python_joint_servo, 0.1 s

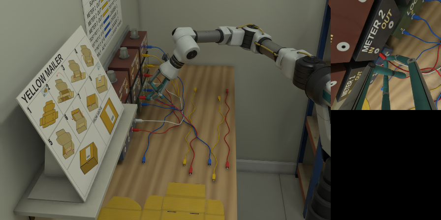R joints 97 86 -79 102 -112 72 40, 613 -531 165, 57 -23 -79, -73 30 -61, 33, tips 0 53 154, 7 4 199, -7 4 199. Torso joints 260. Base. Camera 891 945 1038, -20 -82 -53, -97 26 -3
arm.servo_j([1.697, 1.498, -1.374, 1.777, -1.949, 1.251, 0.699])
arm.gripper.move(0.033)
arm.move_thumb(0.000, 0.053, 0.154)
arm.move_index(0.007, 0.004, 0.199)
arm.move_middle(-0.007, 0.004, 0.199)
torso.move(0.260)
base.move(0.000, 0.000, 0.000)

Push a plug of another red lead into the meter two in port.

arm.servo_j([1.688, 1.472, -1.376, 1.745, -1.962, 1.238, 0.699])
arm.gripper.move(0.034)
arm.move_thumb(0.000, 0.053, 0.155)
arm.move_index(-0.009, 0.002, 0.193)
arm.move_middle(0.008, 0.002, 0.193)
